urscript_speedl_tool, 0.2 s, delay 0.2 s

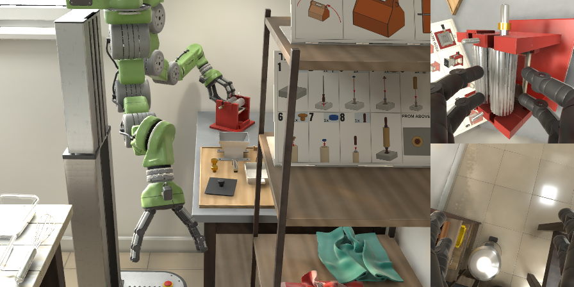R -92 654 919, 13 87 -48, -96 -1 -29, 126, tips 18 -74 147, 18 74 147, -18 74 147, -18 -74 147. L 61 739 2222, 58 73 -37, -62 69 38, 43, tips 19 29 146, 18 -29 146, -18 -30 146, -18 29 147. Base. Camera 869, 1 40 92, 100 -2 0

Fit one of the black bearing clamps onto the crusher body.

speedl(in_tool([0.001, 0.001, 0.002, 0.00, 0.00, 0.00]), a=5) # right
rq_move(0) # right
set_thumb([0.000, 0.000, 0.000]) # right
set_index([0.000, 0.000, 0.000]) # right
set_middle([0.000, 0.000, 0.000]) # right
set_ring([0.000, 0.000, 0.000]) # right
speedl(in_tool([0.050, -0.218, 0.049, -0.04, -0.03, -0.49]), a=5) # left
rq_move(74) # left
set_thumb([0.000, 0.055, 0.001]) # left
set_index([0.000, -0.056, 0.001]) # left
set_middle([0.000, -0.058, 0.001]) # left
set_ring([0.000, 0.057, -0.002]) # left
set_base([0.000, 0.000, 0.00])
